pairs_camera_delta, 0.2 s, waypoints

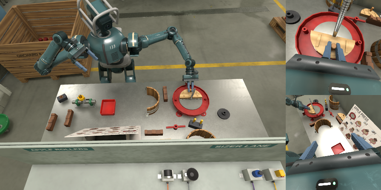R -315 -188 943, 70 63 32, -33 69 -64, 110. L 368 -36 1212, 4 100 9, -100 4 3, 15. Base. Camera 1116, -5 -55 -84

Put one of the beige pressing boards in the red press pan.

R: position x=+0 y=+0 z=+0 | L: position x=+1 y=+1 z=+0 rotation rx=-0.1 ry=+0.0 rz=+0.0 grip=-15 | base forward=+0 left=+0 turn_left=+0.0
